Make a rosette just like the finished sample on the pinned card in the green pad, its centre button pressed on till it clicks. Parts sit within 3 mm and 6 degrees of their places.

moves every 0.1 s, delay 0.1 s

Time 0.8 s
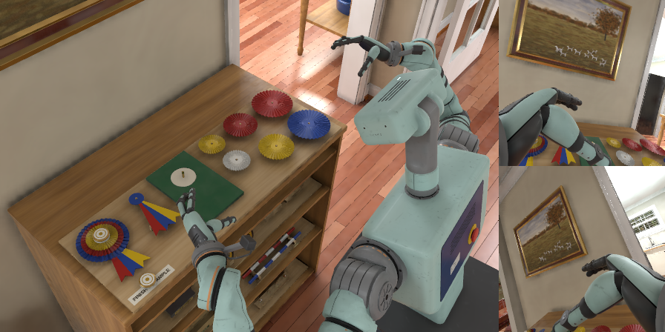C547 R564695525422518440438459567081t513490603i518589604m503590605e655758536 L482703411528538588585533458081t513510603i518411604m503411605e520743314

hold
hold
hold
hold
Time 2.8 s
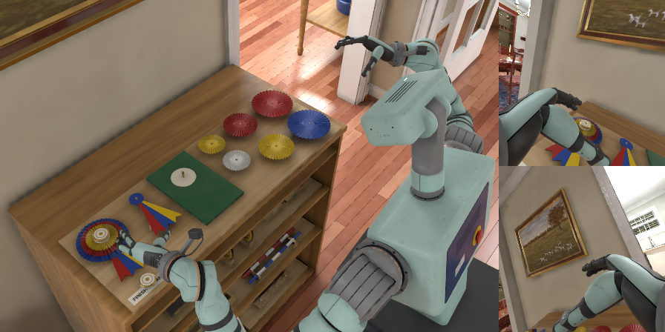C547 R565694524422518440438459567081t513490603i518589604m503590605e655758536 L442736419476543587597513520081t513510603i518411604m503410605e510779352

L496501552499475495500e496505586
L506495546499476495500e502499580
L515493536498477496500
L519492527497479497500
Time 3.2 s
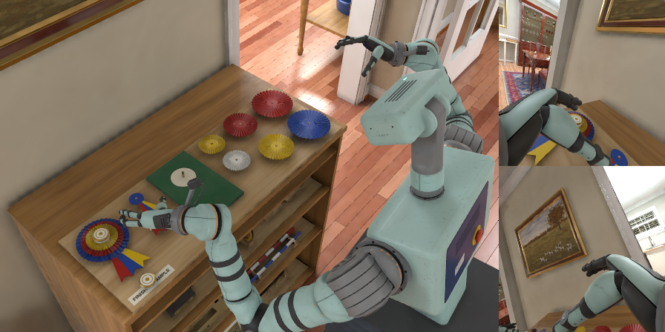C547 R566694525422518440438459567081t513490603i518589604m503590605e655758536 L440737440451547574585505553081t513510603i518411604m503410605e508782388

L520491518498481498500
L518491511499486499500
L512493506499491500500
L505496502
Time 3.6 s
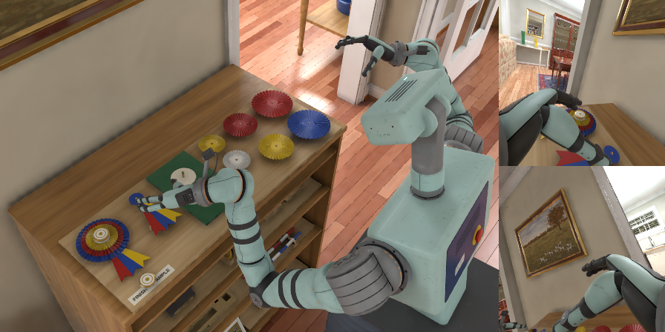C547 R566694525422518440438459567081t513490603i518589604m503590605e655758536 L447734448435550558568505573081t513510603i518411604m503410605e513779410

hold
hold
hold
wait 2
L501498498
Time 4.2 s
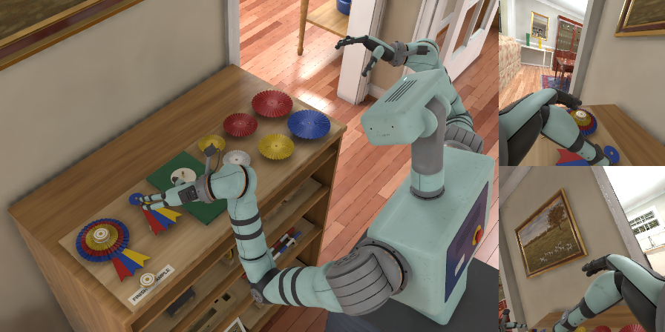C547 R566694525422518440438459567081t513490603i518589604m503590605e655758536 L447734448435550557568505573081t513510603i518411604m503410605e513779411

L501497497
hold
hold
Rt500501500i500499500m500499500 L499503500t500499500i500501500m500501500e495501492
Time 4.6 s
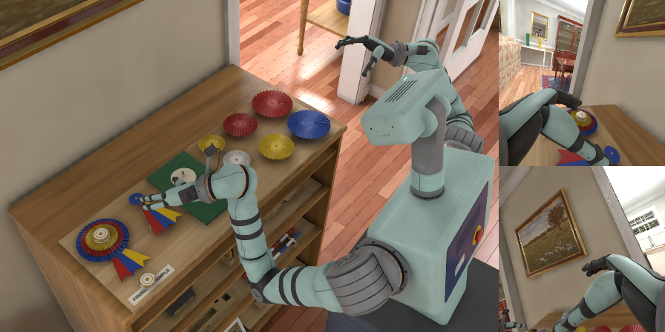C547 R566694525422518440438459567081t513490603i518589604m503590605e655758536 L448734447435550557568505573081t513510603i518411604m503410605e513779411

Rt500506501i500494501m500493500 L497509501t500494501i500506501m500507500e493503485
Rt500511501i500489501m500488500 L494518502t500490501i500507501m500511500e495506480
Rt500515501i500486501m500488500 L492525504i500507501m500505500e499508480
Rt500513500i500488500m500488500 L491530506i500505500m500504500e505510483
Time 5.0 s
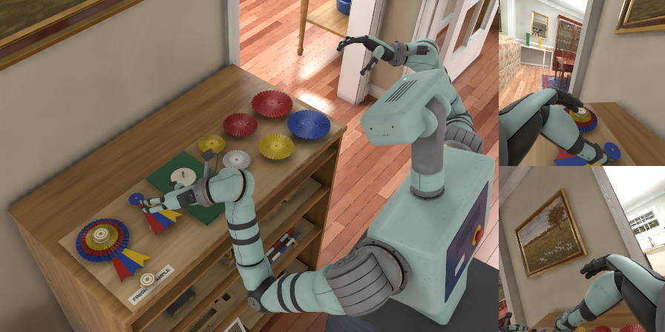C547 R566694525422518440438459567070t513498605i518580606m503581605e655758536 L446740449435550557568505573072t513503604i518418605m504419605e512780405

Rt500511500i500489500m500488500 L491533507500500500500t500493501i500505501m500502500e506510484
Rt500502500i500499500m500495500 L492533507t500499500i500501500e503508484
Rt500509500i500496500m500497500 L492530506t500501500e502506486
Rt500502500i500498500m500498500 L494524503e501504489
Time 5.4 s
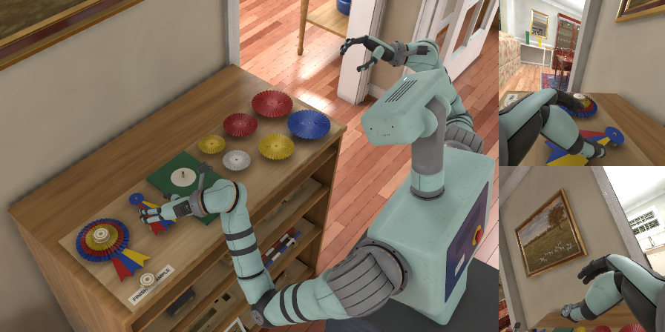C547 R566694525422518440438459567048t513509605i518570606m503569605e655758536 L442755452434550556568506574064t513498605i518422606m504421605e514784398

Rt500504500i500496500m500495500 L497517501e501503492
Rt500504500i500497500m500498500 L499512499e502502494
Rt501515498i500490499m500495499 L500508499e501501496
Rt500502500i500498500m500498500 L500504499
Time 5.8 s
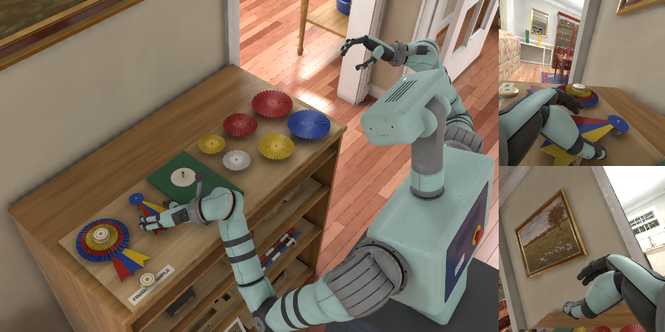C547 R566694525422518440438459567034t513517604i518564605m504565605e655758536 L440763453435550557568505573066t513500605i518421606m504421605e515786394

Rt500497500i500501500m500499500 L500501499
hold
Rt500496500
hold
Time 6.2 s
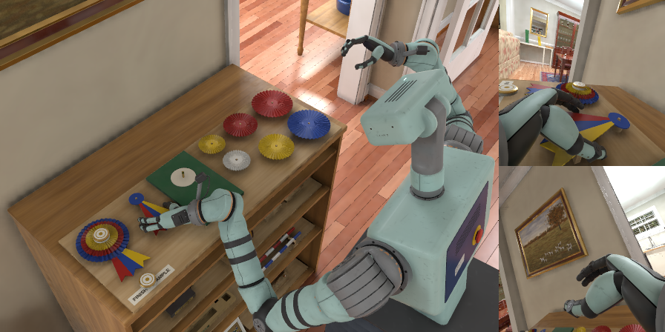C547 R566694525422518440438459567037t513515604i518564606m504564605e655758536 L440763453435550557568505573066t513500605i518421606m504421605e515787393

hold
R501497498
R501497497
hold
hold
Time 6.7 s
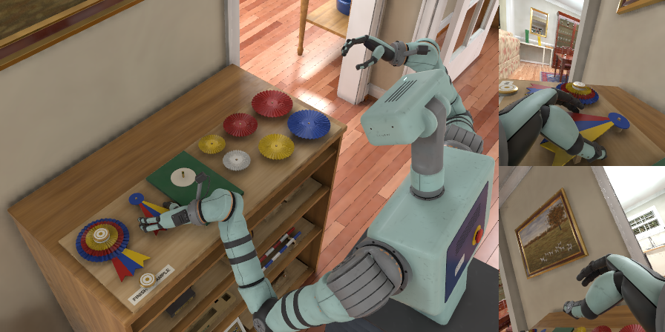C547 R566694524422518440438459567038t513514604i518564606m504564605e655758536 L440763453435550557568505573066t513500605i518421606m504421605e515787393

Lt500499500i500501500m500502500
Lt500493500i500507500m500508500
Lt500489500i500511500m500512500
Lt500489500i500510500m500512500
Lt500496500i500503500m500505500
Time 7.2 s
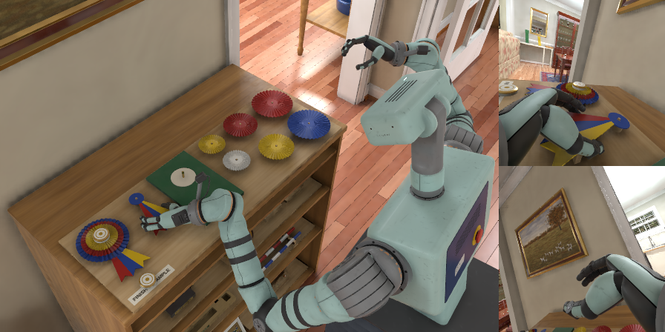C547 R566694524422518440438459567038t513514604i518564606m504564605e655758536 L440763453435550557568505573046t513491605i518431606m504432605e515787393

Lt500497500i500504500m500503500
Lt500500499i500501500m500501500
Lt500497500i500503500
hold
Lt500496500i500503500m500503500
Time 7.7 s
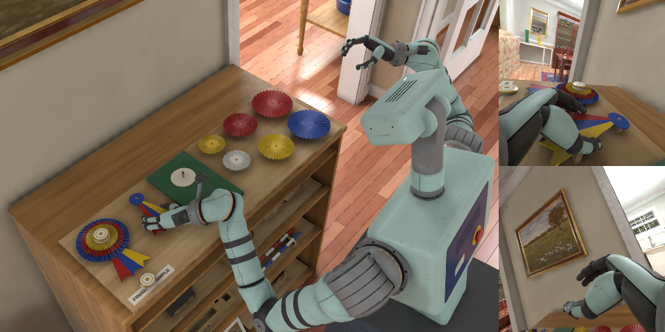C547 R566694524422518440438459567038t513514604i518564606m504564605e655758536 L440763453435550557568505573043t513489605i518433606m504434605e515787393

R500498498 Lt500496500
Li500503499
Lt500495499i500504499
L501495498
L501489498
L501482499
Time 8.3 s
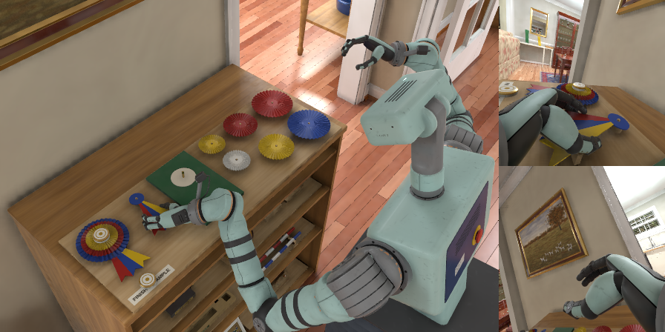C547 R566694524422518440438459567038t513514604i518564606m504564605e655758536 L440762453435550557568505573040t513488604i518435605m503435606e515786394

L503477500
L511480506500499500500
L521486513i500501500m500505499e506497519
L530492521500499500500m500504499e512499521
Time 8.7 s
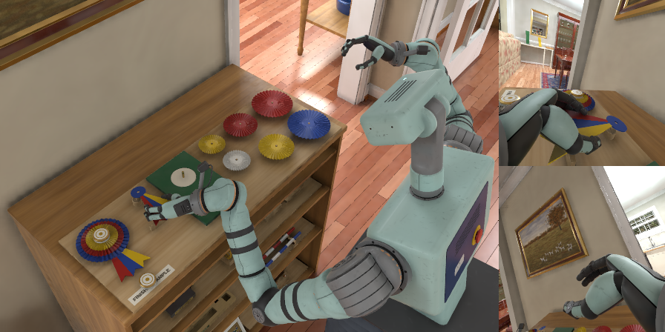C547 R566694524422518440438459567038t513514604i518564606m504564605e655758536 L443755456434550556567505574039t513487604i518437605m503435606e515785400

L536497525500498500500t500498500e519501524
L538498527i500499500e522501525
L538499526501499500500m500502500e522500524
L532500522e518499518
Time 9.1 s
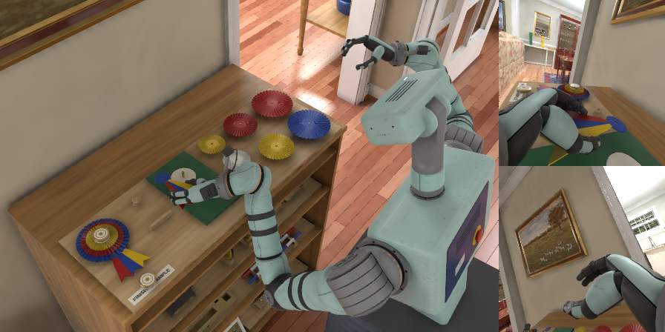C547 R566694524422518440438459567038t513514604i518564606m504564605e655758536 L459753467433550555566505575039t513488604i518437605m503436605e522785410

L525501517e511498512
L517501511500500500500e504498507
L511501506e500499503
L505500503
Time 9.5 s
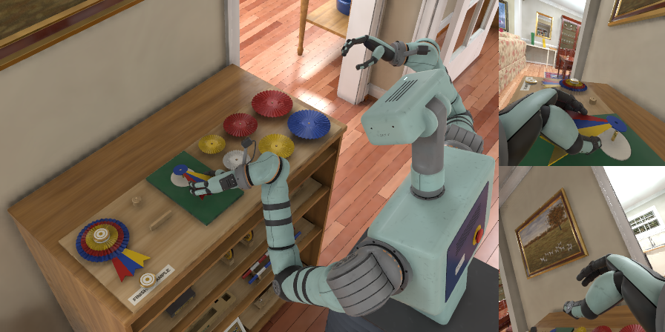C547 R566694524422518440438459567038t513514604i518564606m504564605e655758536 L468754474433550555565505576039t513488604i518437605m503436606e528785415

hold
hold
hold
L501502499500499500500
L501505500500498500500e498499499
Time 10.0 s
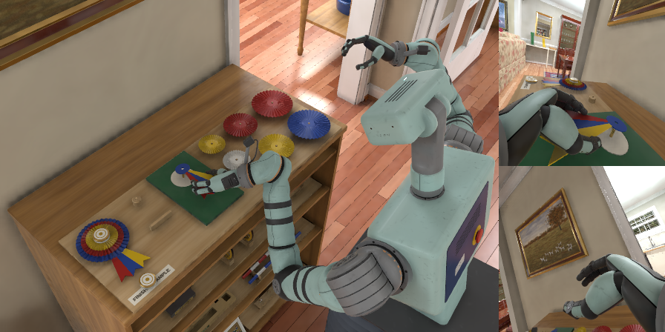C547 R566694524422518440438459567038t513514604i518564606m504564605e655758536 L469755475433550555565505575039t513488604i518437605m503436606e528784416

L500506501500498500500e497499498
L500506500e499501498
L500507498e500503496
L500507498e500502496
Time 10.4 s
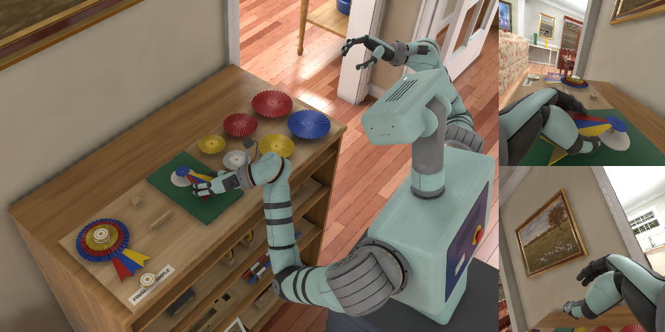C547 R566694524422518440438459567038t513514604i518564606m504564605e655758536 L469758476432550553564505577039t513488604i518437605m503436606e528785414

L500506499e500502497
L501505499e500501498
hold
hold
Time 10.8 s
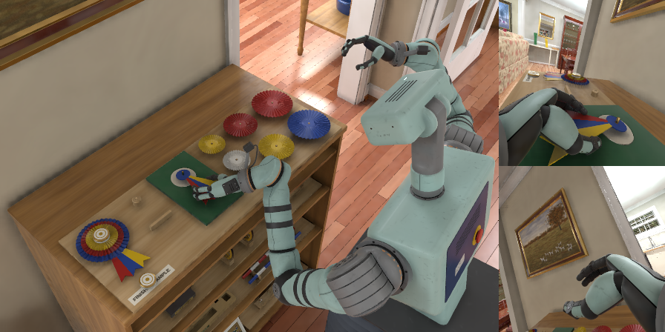C547 R566694524422518440438459567038t513514604i518564606m504564605e655758536 L469761476431550553564505577039t513488604i518437605m503436606e528786413

L500499498
hold
Lt499498500
Lt500499500m500501500
Lt500501500m500499500
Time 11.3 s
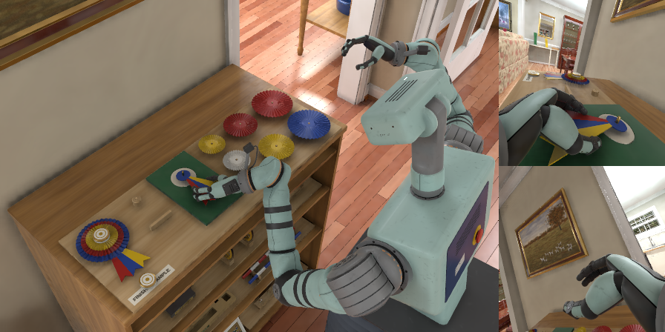C547 R566694524422518440438459567038t513514604i518564606m504564605e655758536 L469761476432550553564505577039t513488604i518437605m503436606e528786413

Lt500501500i500498500m500498500
L500498499t500502500i500497500m500498500
Lt500503500i500496500m500497500
Lt500506500i500493500m500493500
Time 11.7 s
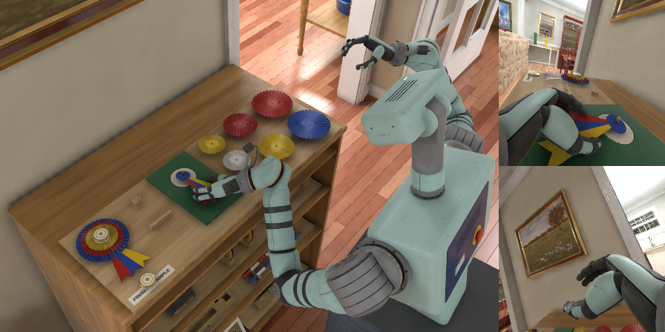C547 R566694524422518440438459567038t513514604i518564606m504564605e655758536 L469761476432550553564505577043t513490604i518435605m503434606e528786413

Lt500510500i500488500m500489499
Li500489500m500490499
hold
hold
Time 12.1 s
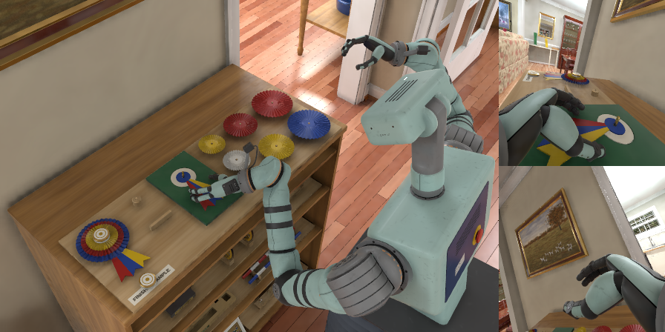C547 R566694524422518440438459567038t513514604i518564606m504564605e655758536 L469761476432550553564505577064t513499604i518423605m503423605e528786413

hold
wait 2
L501497499
L501492498
L502487496
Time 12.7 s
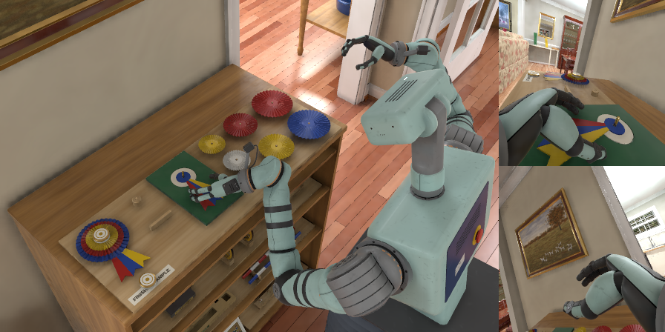C547 R566694524422518440438459567038t513514604i518564606m504564605e655758536 L469761476432550553564505577066t513500604i518422605m503421605e528786413

L502480493
L501475489
L496478476500501499500e493499496
L491485463501503499500e489505483
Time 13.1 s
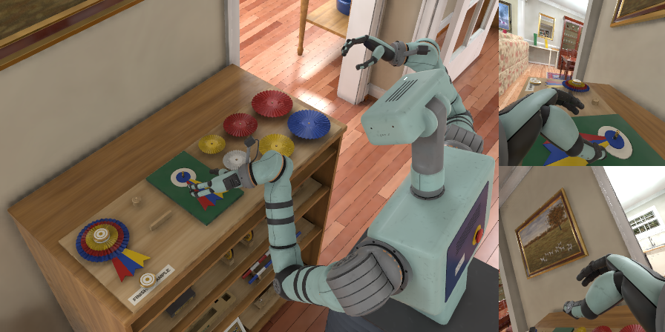C547 R566694524422518440438459567038t513514604i518564606m504564605e655758536 L470752472432550553564505577066t513500604i518422605m503421605e528784416

L486489454501504499500e489509475
L484491449500504499500e490508473
L484491448500504499500e491507472
L484491448500504498500e491505473
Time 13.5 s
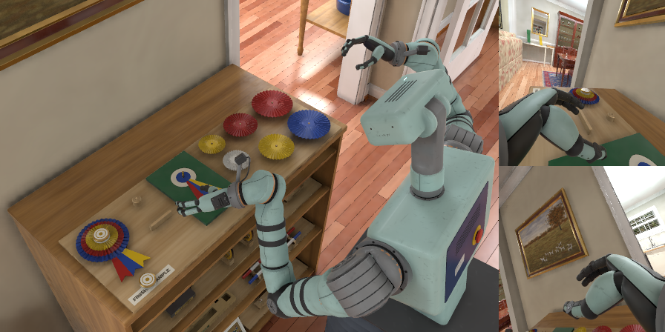C547 R566694524422518439438459567038t513514604i518564606m504564605e655758536 L464748452437551558569503572066t513500604i518422605m503421605e524788406

L484491449500504498500e490503474
L485491450500504499500e488501473
L486492455500503499500e490501477
L488493463500502499500e493499483
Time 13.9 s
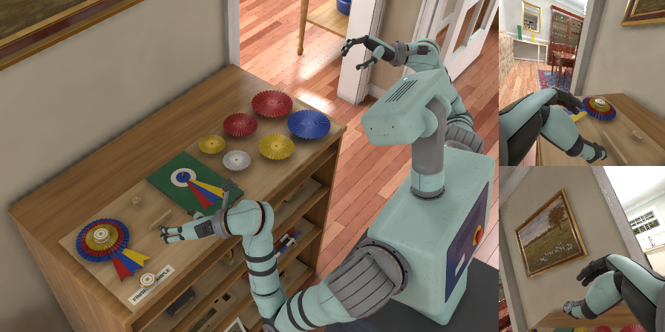C547 R566694524422518440438459567038t513514604i518564606m504564605e655758536 L458745430442553562574501567066t513500604i518422605m503421605e520789394

L492495474500502499500e495499488
L496496483
hold
L500498498
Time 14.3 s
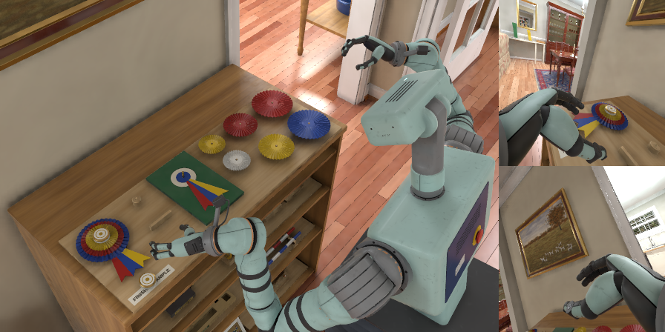C547 R566694524422518440438459567038t513514604i518564606m504564605e655758536 L455743420445553564576500565066t513500604i518422605m503421605e518789389

hold
hold
R500499498
R496500494496498497500
R489503487490494492500
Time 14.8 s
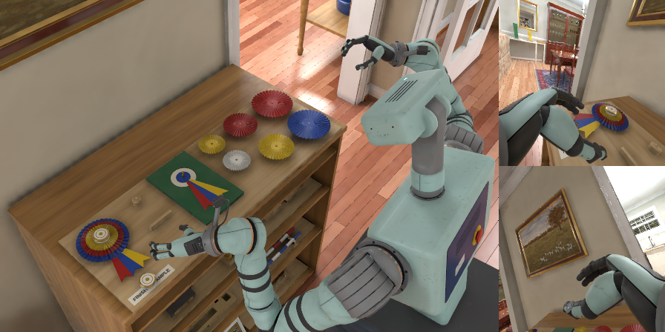C547 R565694524423517439438460567038t513514604i518564606m504564605e655758536 L455743421444553564576500566066t513500604i518422605m503421605e518789389

R481506480484492486500
R476512476479492480500e496469515
R473519474473494473500e497460516
R474527476469499467500e497453515
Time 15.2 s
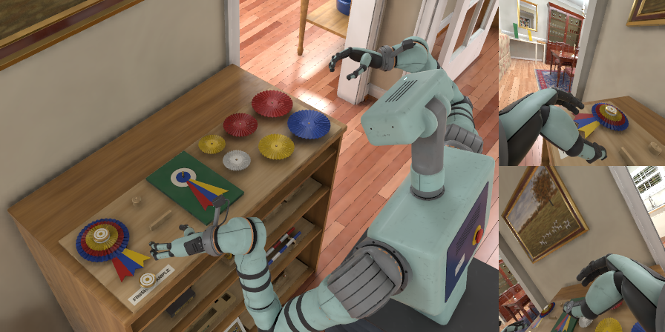C547 R557699515435517426425496565038t513514604i518564606m504564605e653749541 L455743421444553564575500566066t513500604i518422605m503421605e518789389

R478535482466507462500e498448511
R484541492465517459500e500443506
R493544505467527458500e504442501
R504546517469536459500e508443495
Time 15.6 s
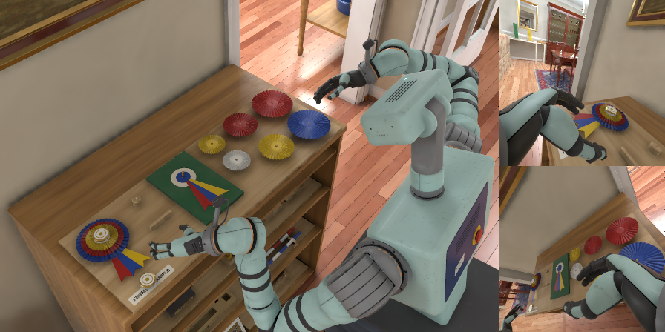C547 R548718510430518431463574557038t513514604i518564606m504564605e653722546 L455743421444553564575500566066t513500604i518422605m503421605e518789389

R515542527473543464500e510447489
R525535534477547469500e512453485
R531528535481547475500e512461483
R534520532485544480500
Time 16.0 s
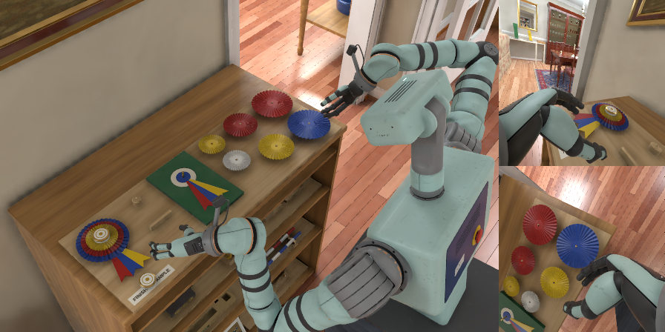C547 R554734524412536471528591530038t513514604i518565606m504564605e657705541 L455743421444553564576500566066t513500604i518422605m503421605e518789389

R533514526489538485500
R526508519493528490500e507487490
R517504510496517494500e504497497
R508501503499508497500
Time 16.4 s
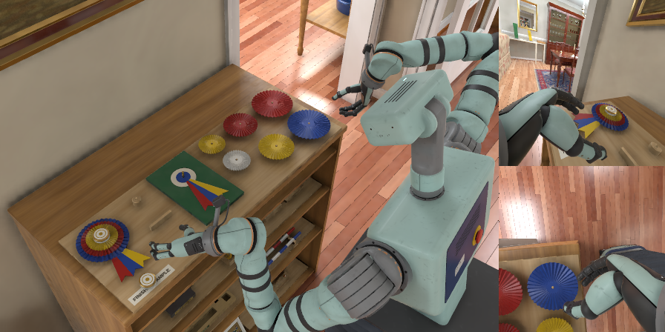C547 R566740536415552509552586495038t513514604i518565606m504564605e662693534 L455743421444553564576500566066t513500604i518422605m503421605e518789389

R503499500500502499500
hold
hold
R499503499
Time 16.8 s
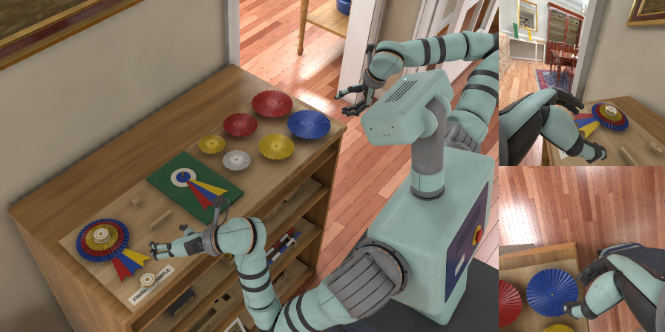C547 R567741536416553512553585492038t513514604i518565606m504564605e663692533 L455743421444553564576500566066t513500604i518422605m503421605e518789389

R498509499 Lt500506500i500494500m501494500
R497518500 Lt500509500i499493501m501491501
R495525500
R494527500 Li500496499m500496500
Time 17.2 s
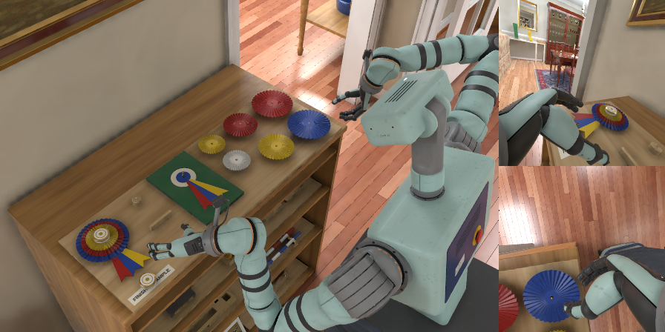C547 R565749537416553511553585492038t513514604i518565606m504564605e660697537 L455743421444553564576500566081t513508604i518414605m504413606e518789389

R495524500501500500500
R496518500
R496514499 Li500499500
R493508500
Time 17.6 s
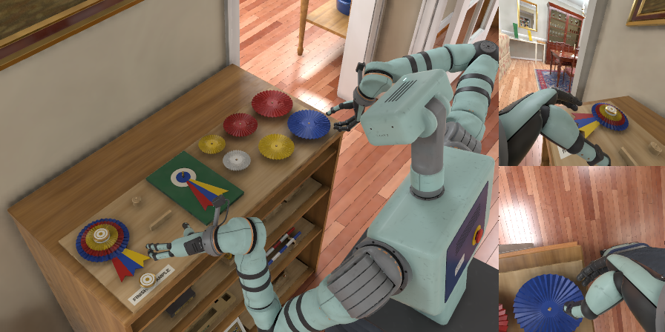C547 R563757537416553511553585493038t513514604i518565606m504564605e658704541 L455743421444553564576500566081t513509604i518412604m504412605e518789389

R489503501
R487500501
R487499501
R488499501
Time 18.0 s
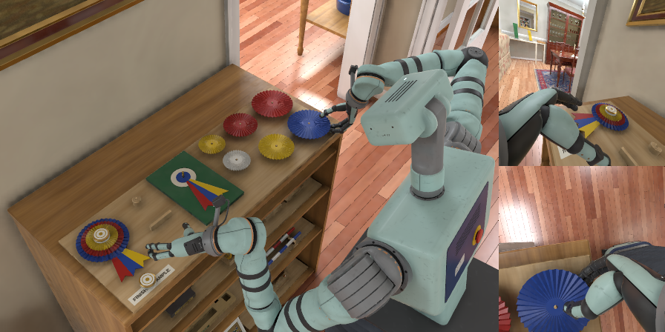C547 R557759538416553512553585493038t513514604i518565606m504564605e653711545 L455743421444553564576500566081t513509604i518412605m504412605e518789389

R490498500
hold
hold
hold
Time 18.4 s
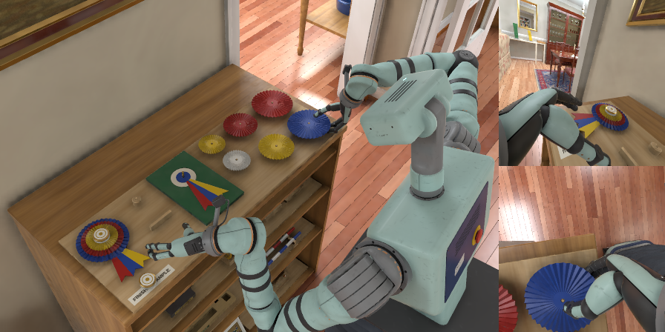C547 R554759538416553512553585493038t513514604i518565606m504564605e648715547 L455743421444553564576500566081t513509604i518412605m504412605e518789389

hold
hold
R500499500
hold
R501498500
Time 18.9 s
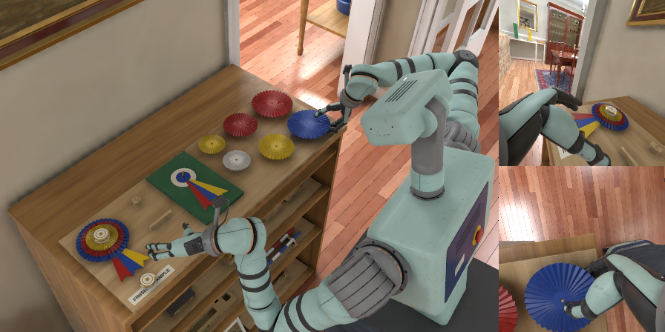C547 R554759538416553512553585493038t513514604i518565606m504564605e648715547 L455743421444553564576500566081t513509604i518412605m504412605e518789389

hold
hold
Rt501507500
Rt500512501
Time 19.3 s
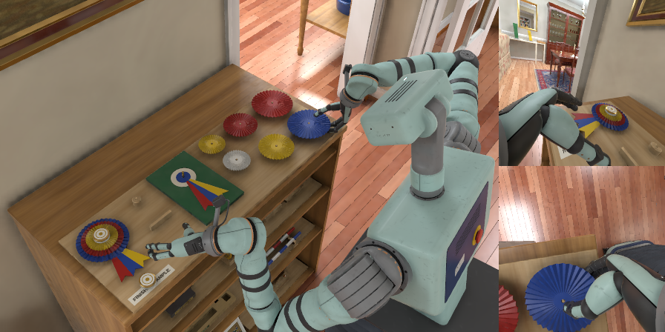C547 R554759539416553512553585493038t513514604i518565606m504564605e649715547 L455743421444553564576500566081t513509604i518412605m504412605e518789389

Rt502521496
Rt504525492
Rt504524490
Rt504521489
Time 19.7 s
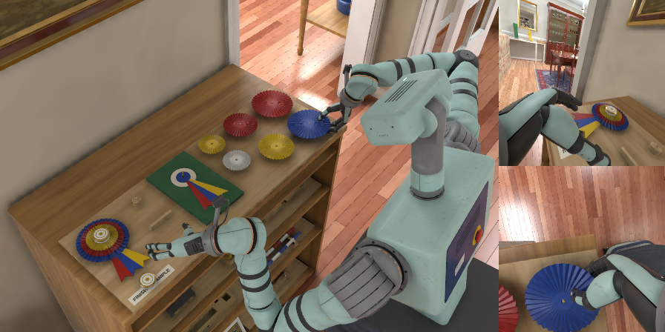C547 R554759539416553512553585493010t516542598i518565606m504564605e649715547 L455743421444553564576500566081t513509604i518412605m504412605e518789389

Rt503517490
Rt503515490
Rt502515489
Rt502514488
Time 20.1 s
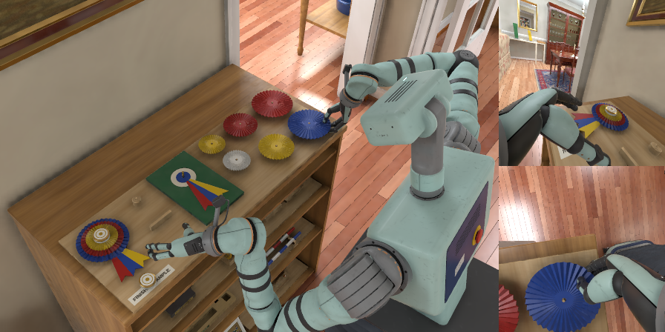C547 R554759539416553512553585493001t518553593i518568606m504564605e648715547 L455743421444553564576500566081t513509604i518412605m504412605e518789389

Rt502512490i500495500
Rt502510491i500493500
hold
Rt501509492i500494500
R502499499500500500500
R502495499500500502500
R503489499501500504500t501508493
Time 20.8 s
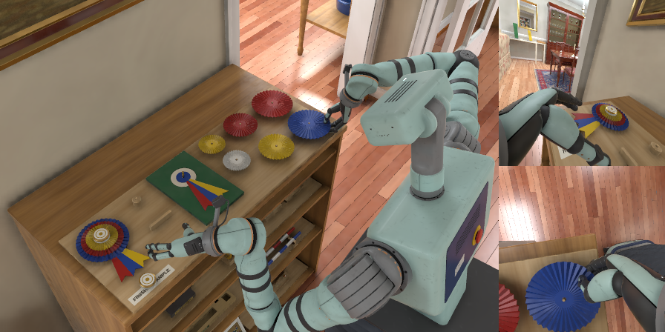C547 R554759539416552512552585493000t518555592i518570606m503565605e649715547 L455743421444553564576500566081t513509604i518412605m504412605e518789389

R504481498501500507500
R502476497501500509500
R494478493502499508500
R483483488502499505500
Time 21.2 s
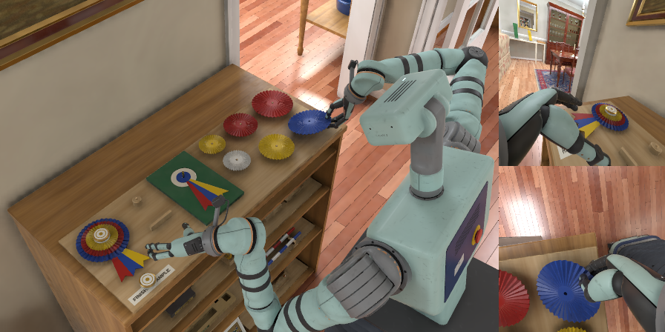C547 R554752538411544512544590494000t519557590i518568606m503566606e654710544 L455743421444553564576500566081t513509604i518412605m504412605e518789389

R470491482
R459496477501500501500
R455497473502499500500
R454496472502499500500
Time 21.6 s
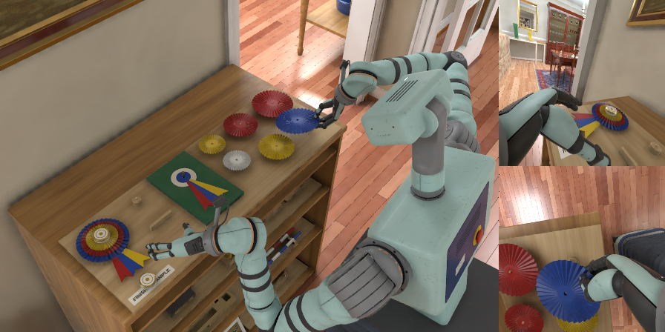C547 R542748531409540512540592496000t519557590i518568606m503566606e638719550 L455743421444553564575500566081t513509604i518412605m504412605e518789389

R455496472502499500500
R456497472502500500500
R455497473502500500500
R455497473
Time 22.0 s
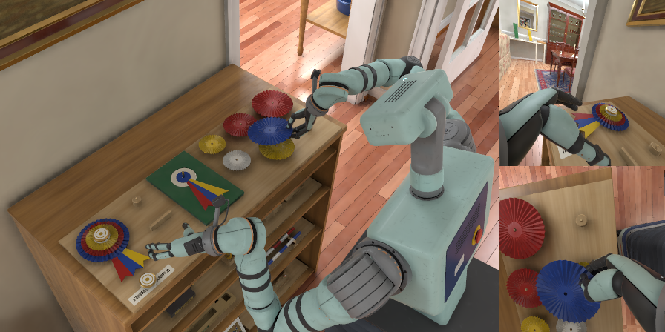C547 R522747519409540513541591499000t519557590i518568606m503566606e610723550 L455743421444553564575500566081t513509604i518412605m504412605e518789389

R455498473501499500500
R455498474501499500500
R456497474501499500500
R456497474502499500500
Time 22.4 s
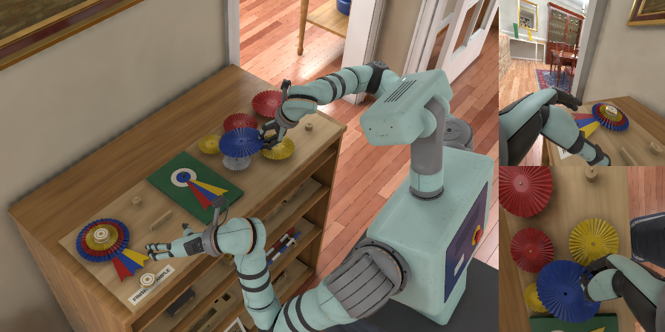C547 R499747505410541513542591502000t519557590i518568606m503566606e581721538 L455743420444553564575500566081t513509604i518412605m504412605e518789389

R455498474
R456498474501500501500e463493466
R459498476501500501500e467490465
R463499479501499501500
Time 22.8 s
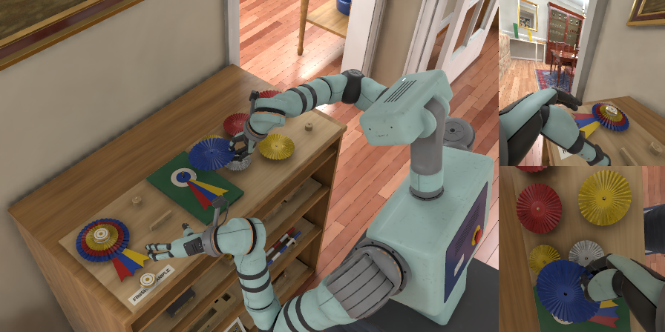C547 R481747495410541513542591504000t519557590i518568606m503566606e568718526 L455743420444553564575500566081t513509604i518412605m504412605e518789389

R470502484
R477505488
R485505492
R491504496
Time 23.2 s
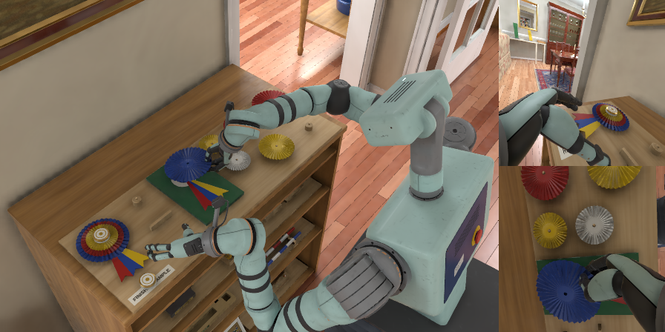C547 R467748486410541513542590506000t519557590i518568606m503566606e558717513 L455743420444553564575500566081t513509604i518412605m504412605e518789389

R497502499
hold
R502499500500500500500
hold
